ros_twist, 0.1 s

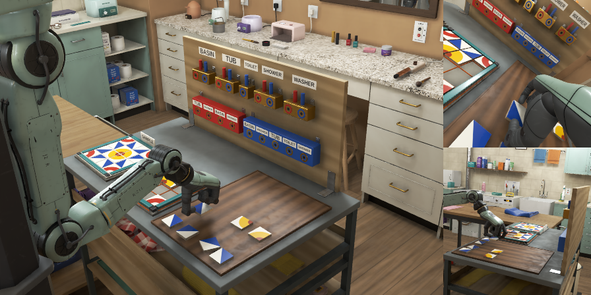R 514 -91 44, 2 1 -100, 95 -32 2, 25, tips 23 26 129, 22 86 130, 8 53 77, -13 50 68. Base. Camera -563 -786 893, 78 44 -45, 48 -88 -4

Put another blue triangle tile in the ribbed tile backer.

twist: {linear: {x: 0.098, y: 0.227, z: 0.004}, angular: {x: 0.07, y: -0.01, z: -0.03}}
gripper: {position: 0.010}
thumb: {thumb_x: 0.000, thumb_y: 0.000, thumb_z: 0.000}
index: {index_x: 0.000, index_y: 0.000, index_z: 0.000}
middle: {middle_x: 0.000, middle_y: 0.000, middle_z: 0.000}
ring: {ring_x: 0.000, ring_y: 0.000, ring_z: 0.000}
cmd_vel: {linear: {x: 0.000, y: 0.000}, angular: {z: 0.00}}
